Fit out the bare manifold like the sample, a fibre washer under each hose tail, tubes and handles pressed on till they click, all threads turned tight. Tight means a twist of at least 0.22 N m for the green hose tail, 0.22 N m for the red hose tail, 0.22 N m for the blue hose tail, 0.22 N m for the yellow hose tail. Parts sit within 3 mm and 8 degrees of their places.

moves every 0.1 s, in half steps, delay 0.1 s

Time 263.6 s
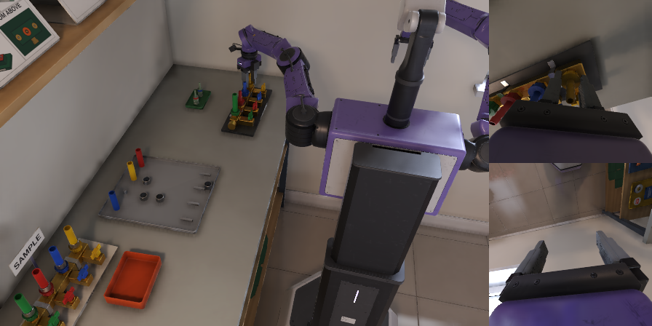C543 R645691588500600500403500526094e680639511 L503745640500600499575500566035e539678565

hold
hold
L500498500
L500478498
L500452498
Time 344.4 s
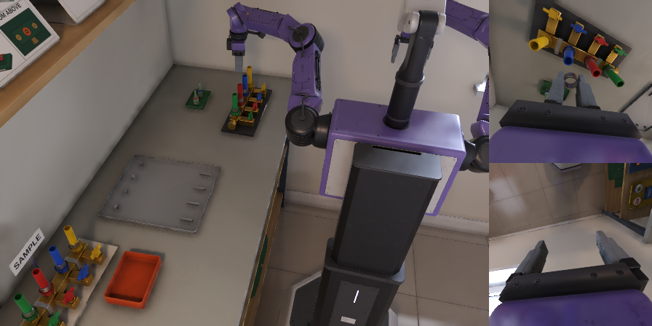C543 R645691588500600500403500526094e680640511 L494715624499600500496500400025e546655557

L540496572e451544520
L527508548502502500500
L516516530
L507520513
L501516506
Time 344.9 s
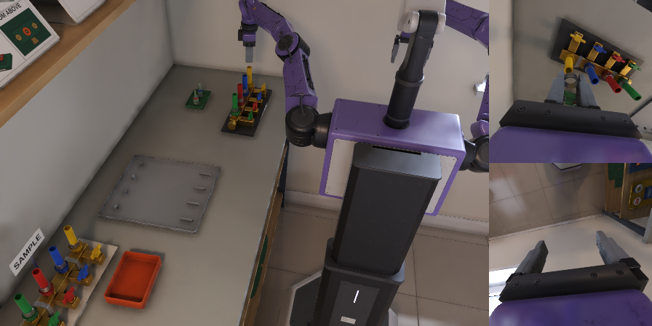C543 R645691588500600500403500526094e680639511 L503716639499600500495500400025e537664562

L500514500
L500512498
hold
hold
hold
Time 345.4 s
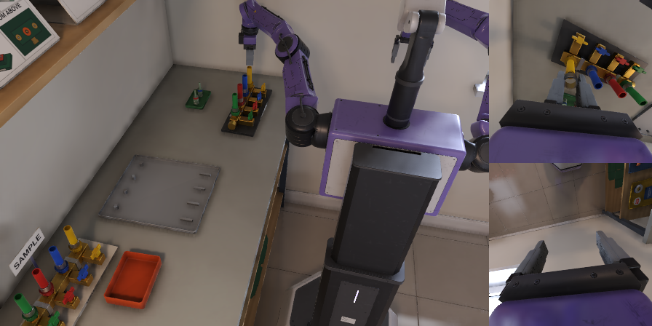C543 R645691588500600500403500526094e680639511 L504719640499600501495501400025e537666562

L498504500500500498500
L498510500
L498516500498500498500
L500516500
L500516500
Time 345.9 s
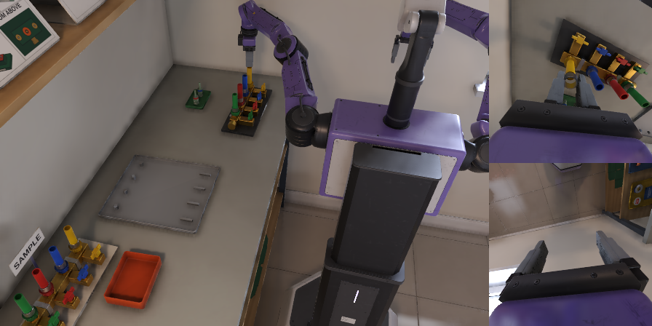C543 R645691588500600500403500526094e680639511 L503721640500600500495500400025e536667562

L500514500
L500512498
L500510498
L500506500
hold
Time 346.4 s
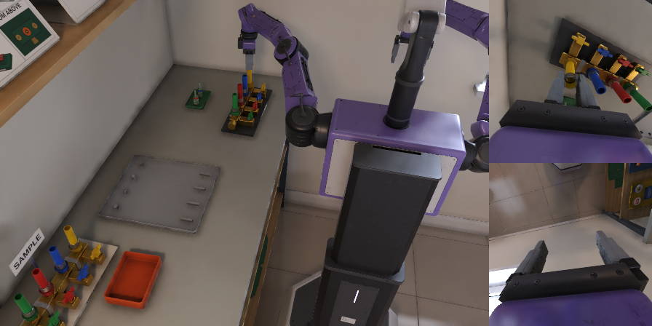C543 R645691588500600500403500526094e680639511 L503724640500600500495500400025e537668563

L500500500
hold
hold
L500512500
L500528500
L500544500
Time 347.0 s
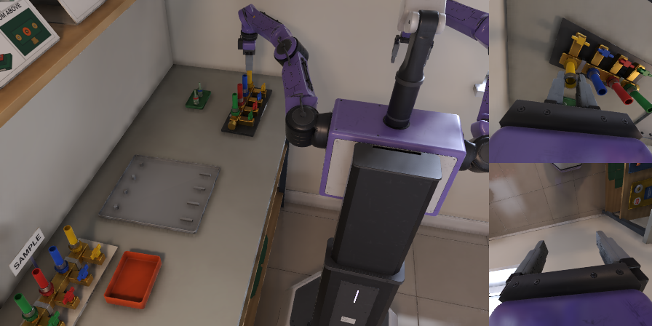C543 R645691587500600500403500526094e680639511 L503726640500600500494500400025e537668563

L500550500
L500556500
L500554500
L500546500
L500534500
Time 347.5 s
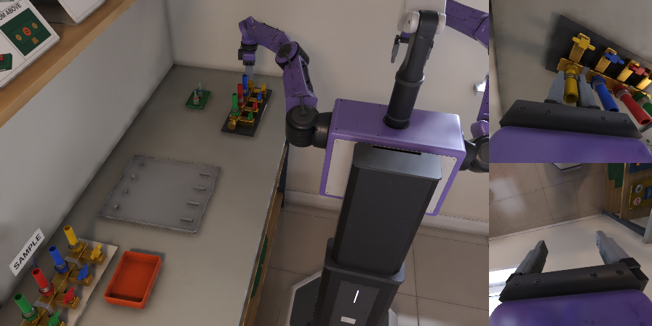C543 R645691588500600500403500526094e680639511 L503738640500600499494499400025e538673564

L500522500
L500512500
L500504500
hold
hold
hold
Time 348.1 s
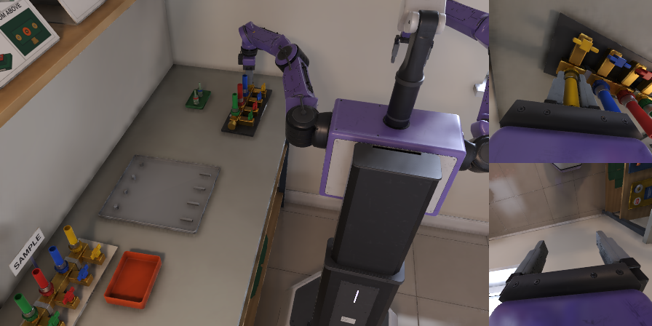C543 R645691588500600500403500526094e680639511 L503742640500600500494500400025e538675564

L500500500500500500513
hold
hold
hold
L500486498e508498498
L500464498
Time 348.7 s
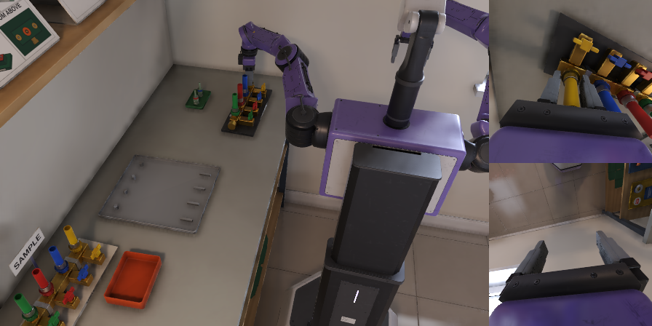C543 R645691588500600500403500526094e680639511 L503742640500600500495500400038e538676565

L502436498
L504412497
L504396487500502500500
L503386475500506500500
L506386456500510500540e537424472
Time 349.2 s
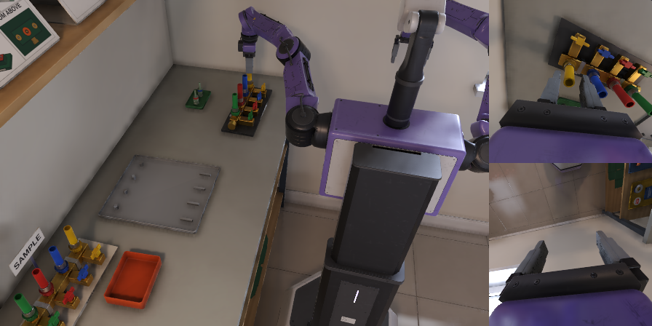C543 R645691588500600500403500526094e680639511 L503724639500600500494500400038e538668563

L507394442500514500540
L510412433500516500533
L507436431500516502500
L507464440500516500500
L505486450498512500500
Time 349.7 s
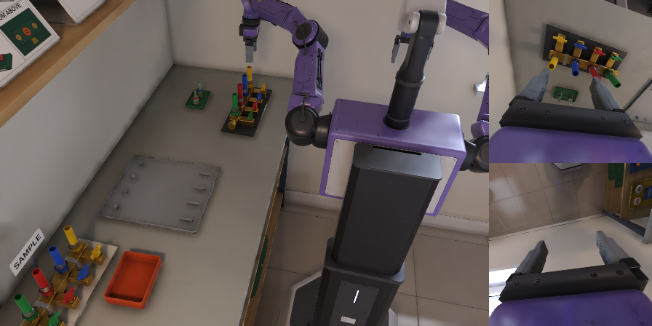C543 R645691587500600500403500526094e680640511 L505703625500600501482501402080e549651555

L504500467498508500500
hold
hold
L500500500
hold
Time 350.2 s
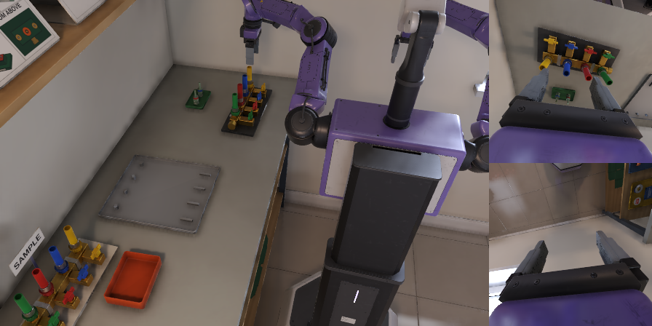C543 R645691588500600500403500526094e680639511 L506703619500600501477501403080e555646551

hold
hold
hold
hold
hold
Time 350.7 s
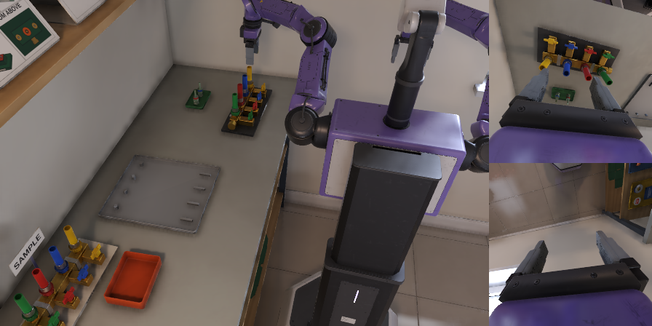C543 R645691588500600500403500526094e680639511 L506703619500600501478500403080e555646551

done
